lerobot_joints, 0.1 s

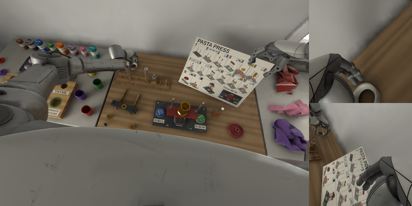R joints 13 47 8 130 64 -93 0, 528 -369 1155, 1 0 -100, 82 57 1, 58, tips 13 13 134, 26 88 136, 7 88 135, -11 44 71. L joints 47 41 -82 66 33 -24 55, 730 263 829, 0 0 -100, -96 26 0, 70, tips 12 -8 134, 25 -94 135, 7 -94 136, -11 -43 71. Torso joints 907. Base. Head 9 66. Camera 115 8 1582, 40 6 -91, 15 -99 0
{"right_j1.pos": 12.6, "right_j2.pos": 46.9, "right_j3.pos": 8.0, "right_j4.pos": 129.6, "right_j5.pos": 64.4, "right_j6.pos": -93.2, "right_j7.pos": 0.3, "right_grip.pos": 56, "right_thumb_x.pos": 12.5, "right_thumb_y.pos": 13.5, "right_thumb_z.pos": 133.8, "right_index_x.pos": 25.7, "right_index_y.pos": 87.9, "right_index_z.pos": 135.8, "right_middle_x.pos": 6.9, "right_middle_y.pos": 87.7, "right_middle_z.pos": 135.4, "right_ring_x.pos": -11.1, "right_ring_y.pos": 43.5, "right_ring_z.pos": 70.9, "left_j1.pos": 47.1, "left_j2.pos": 40.6, "left_j3.pos": -82.1, "left_j4.pos": 66.0, "left_j5.pos": 33.1, "left_j6.pos": -24.1, "left_j7.pos": 55.5, "left_grip.pos": 67, "left_thumb_x.pos": 11.6, "left_thumb_y.pos": -8.0, "left_thumb_z.pos": 133.9, "left_index_x.pos": 25.3, "left_index_y.pos": -93.8, "left_index_z.pos": 135.5, "left_middle_x.pos": 7.2, "left_middle_y.pos": -93.9, "left_middle_z.pos": 135.6, "left_ring_x.pos": -10.8, "left_ring_y.pos": -43.2, "left_ring_z.pos": 71.3, "t1.pos": 907.1, "forward.pos": 0.0, "left.pos": 0.0, "turn_left.pos": 0.0, "pan.pos": 8.7, "tilt.pos": 65.8}

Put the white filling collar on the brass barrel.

{"right_j1.pos": 12.5, "right_j2.pos": 46.9, "right_j3.pos": 8.0, "right_j4.pos": 129.7, "right_j5.pos": 64.4, "right_j6.pos": -93.2, "right_j7.pos": 0.3, "right_grip.pos": 56, "right_thumb_x.pos": 12.4, "right_thumb_y.pos": 12.9, "right_thumb_z.pos": 133.7, "right_index_x.pos": 25.7, "right_index_y.pos": 88.0, "right_index_z.pos": 135.8, "right_middle_x.pos": 6.9, "right_middle_y.pos": 88.4, "right_middle_z.pos": 135.4, "right_ring_x.pos": -11.1, "right_ring_y.pos": 43.5, "right_ring_z.pos": 71.0, "left_j1.pos": 46.5, "left_j2.pos": 39.7, "left_j3.pos": -81.8, "left_j4.pos": 64.4, "left_j5.pos": 32.4, "left_j6.pos": -23.4, "left_j7.pos": 55.4, "left_grip.pos": 59, "left_thumb_x.pos": 12.6, "left_thumb_y.pos": -14.0, "left_thumb_z.pos": 133.9, "left_index_x.pos": 25.3, "left_index_y.pos": -88.8, "left_index_z.pos": 135.5, "left_middle_x.pos": 7.2, "left_middle_y.pos": -88.9, "left_middle_z.pos": 135.6, "left_ring_x.pos": -10.8, "left_ring_y.pos": -43.2, "left_ring_z.pos": 71.3, "t1.pos": 907.1, "forward.pos": 0.0, "left.pos": 0.0, "turn_left.pos": 0.0, "pan.pos": 8.6, "tilt.pos": 65.8}
